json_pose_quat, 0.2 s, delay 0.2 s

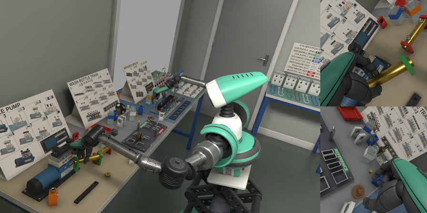R 581 -296 136, 0 0 -100, 83 55 0, 28, tips 15 17 125, 15 76 126, 6 44 74, -10 41 66, -21 39 60. L 581 477 125, 1 1 -100, -90 43 -1, 18, tips 15 -30 124, 23 -64 125, 7 -64 124, -10 -43 56, -22 -42 51. Base. Camera -19 1264 882, 31 -85 -42, -90 -41 17
{"right": {"position": [0.581, -0.296, 0.136], "rotation": [0.000, 0.474, 0.881, 0.000], "gripper": 0.028, "thumb": [0.015, 0.017, 0.125], "index": [0.015, 0.076, 0.126], "middle": [0.006, 0.044, 0.074], "ring": [-0.010, 0.041, 0.066], "little": [-0.021, 0.039, 0.060]}, "left": {"position": [0.581, 0.477, 0.125], "rotation": [0.007, -0.535, 0.845, -0.001], "gripper": 0.018, "thumb": [0.015, -0.030, 0.124], "index": [0.023, -0.064, 0.125], "middle": [0.007, -0.064, 0.124], "ring": [-0.010, -0.043, 0.056], "little": [-0.022, -0.042, 0.051]}, "base": [0.000, 0.000, 0.000]}

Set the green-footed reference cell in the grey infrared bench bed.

{"right": {"thumb": [0.015, 0.018, 0.125], "middle": [0.006, 0.043, 0.075]}, "left": {"position": [0.578, 0.389, 0.183], "rotation": [0.004, -0.569, 0.822, -0.001], "gripper": 0.004, "thumb": [0.017, -0.051, 0.116], "index": [0.022, -0.053, 0.122], "middle": [0.006, -0.055, 0.121], "little": [-0.021, -0.042, 0.051]}}
